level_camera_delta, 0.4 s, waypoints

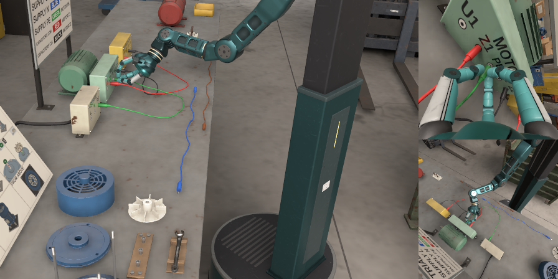R -310 754 1804, -85 52 5, -21 -43 88, 9, tips 0 -17 151, 5 3 147, -14 8 152. Base. Camera 815, 3 49 87, 100 -5 0

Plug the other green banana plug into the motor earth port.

R507507500501498522501t500501500i500500500m500500500 B500500500
